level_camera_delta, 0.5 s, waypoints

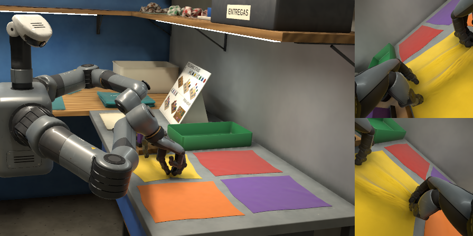R 2 533 1405, 1 100 0, 96 -1 29, 0, tips 18 41 120, 24 54 124, 6 58 121, -13 40 59. L -56 532 1583, 1 100 -1, -96 1 -29, 40, tips 17 -14 124, 24 -57 126, 6 -84 125, -13 -40 67. Base. Camera 549, 1 24 97, 100 -5 0

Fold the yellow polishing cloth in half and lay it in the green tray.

R499504499499498501500t503523490i498479493m500488496r500503497 L500504500500499501460t503462489i499521491m500519496r500500497 B500500501
